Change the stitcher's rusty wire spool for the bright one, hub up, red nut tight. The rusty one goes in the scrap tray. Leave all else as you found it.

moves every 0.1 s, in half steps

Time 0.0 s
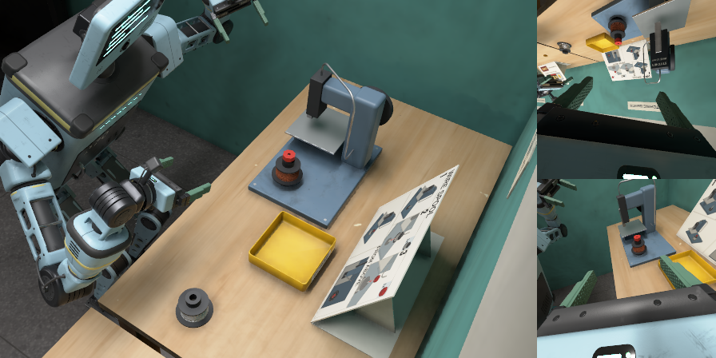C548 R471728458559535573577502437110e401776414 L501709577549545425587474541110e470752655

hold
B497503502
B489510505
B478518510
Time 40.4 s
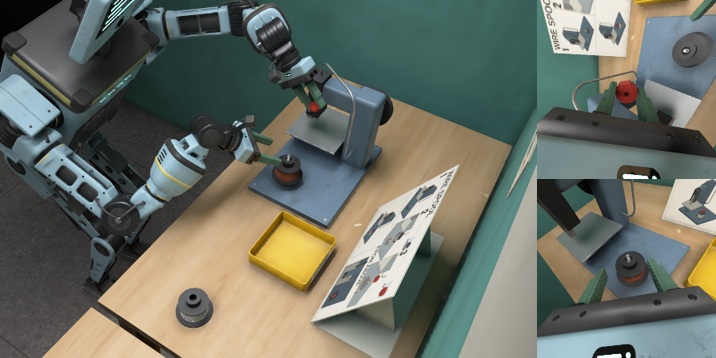C548 R522760510580555524528500404070e425776465 L551728523559572463445569547034e497718611

L508490502487502478500
L504496500491502488500
hold
hold
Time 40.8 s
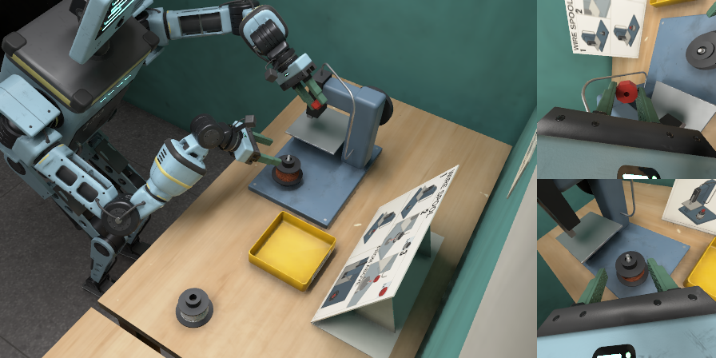C548 R522760510580555524528500404070e425776465 L552727524565563457453578542034e497720616

hold
R516516500
R530532504
R537536508
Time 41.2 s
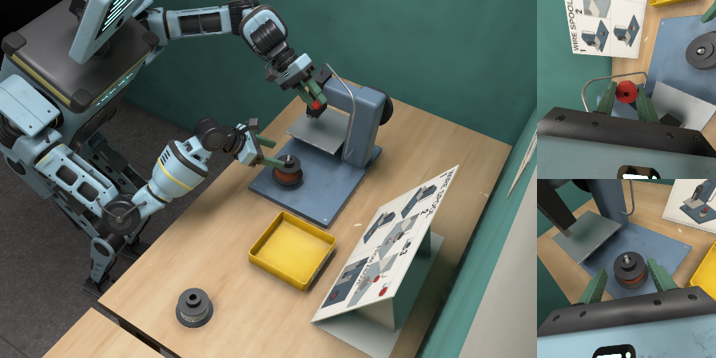C548 R525764510580555524528500404070e425777467 L551727523565563457453578542034e497720616

R539530509
R538524511 L500498500
R530520509
R517512506
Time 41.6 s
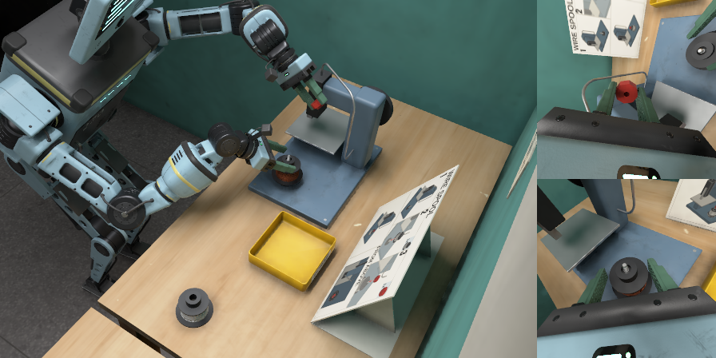C548 R533770512580555524528500404070e428776470 L552727524565563457453577542034e497720616

hold
hold
hold
R500502500500500500460
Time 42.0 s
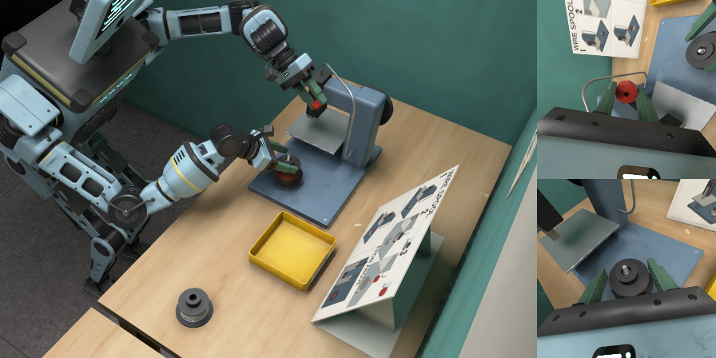C548 R534770513580555524528500404070e428776471 L552727523565563457453577542034e497720616

R500502500500500500460
R500500500500500500460
R500500500500500500460
R500500500500500500464
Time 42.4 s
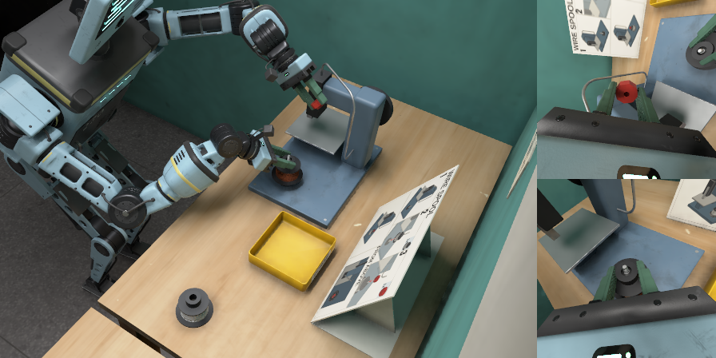C548 R534770513580555524528500404035e428776471 L552727524565563457453577542034e497720616

hold
R500484500
R500454500
R499420502
R499402502
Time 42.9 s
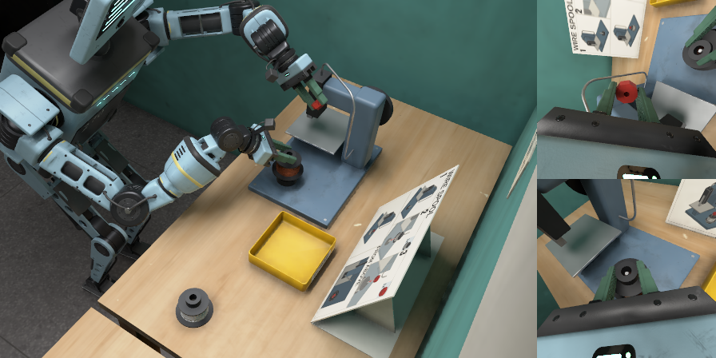C548 R534762512580555524528500404035e430771471 L552727523565563457453577542034e497720616

R500412493
R499432478501502498500
R500460453501508498500
R501482424499516497500e491498476
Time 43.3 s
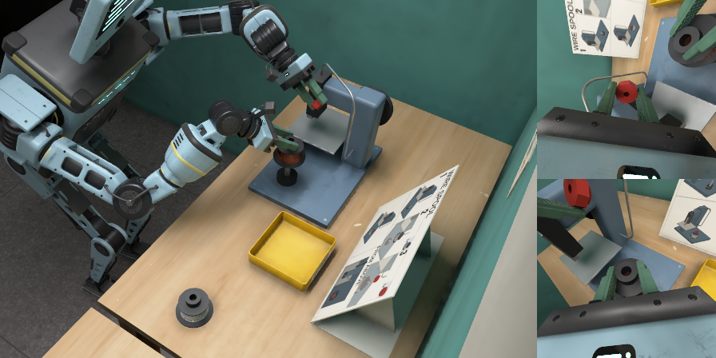C548 R534748508581555522526501403035e434763468 L552727524565563457453577542034e497720616

R500502402498520499500
R498516394500520500500
R498524394500518500500
R499528397501518498500
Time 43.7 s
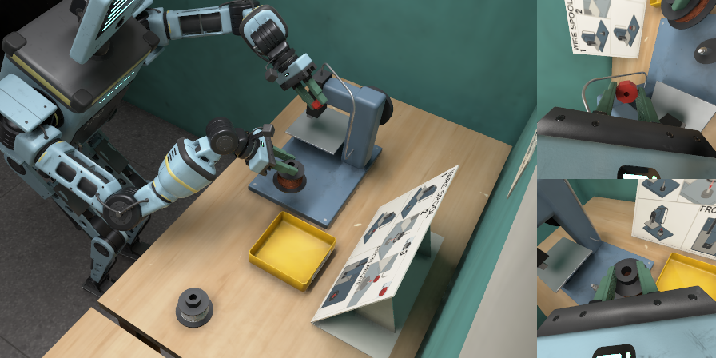C548 R534751485583555510512500401035e429766460 L552727523565563457453577542034e497720616

R500528400501518498500
R501528398500520500500
R505526395500520500500
R510528398500522500500
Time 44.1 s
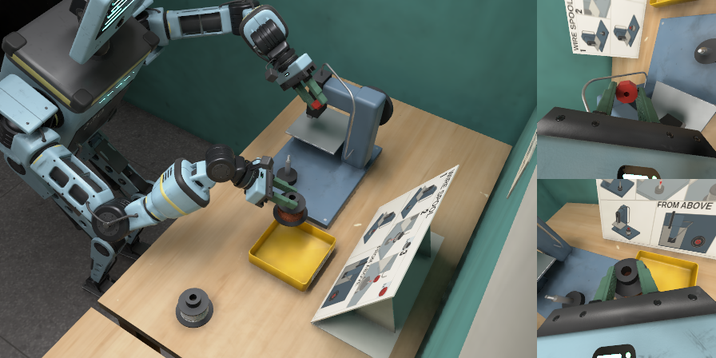C548 R534758463583555498497500400035e424767454 L552727523565563457453577542034e497720616

R509528415498524499500
R509526442498522499500
R505520473501514498500
R501506491501506498500
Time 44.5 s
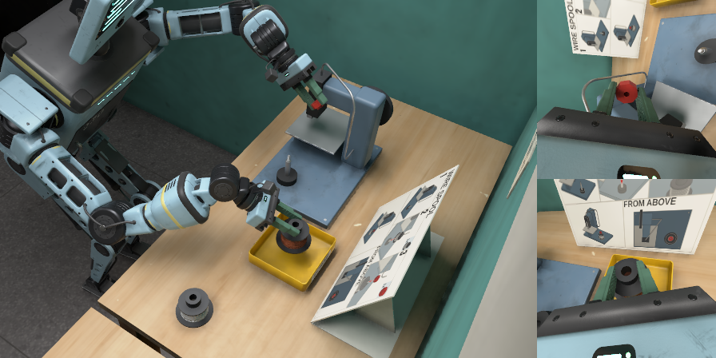C548 R536764450582555486483500401035e422768453 L552727523565563457453577542034e497720616

hold
hold
hold
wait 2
R499494502
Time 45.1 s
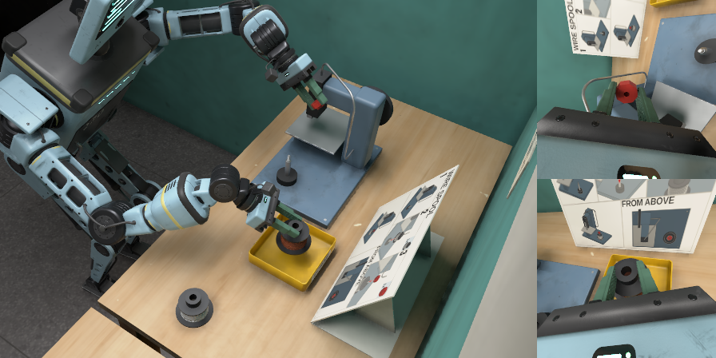C548 R536765449582555485482500402035e422768453 L552727523565563457453577542034e497720616

hold
R499496502
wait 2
R499520502e491502488
R499544502e484508484
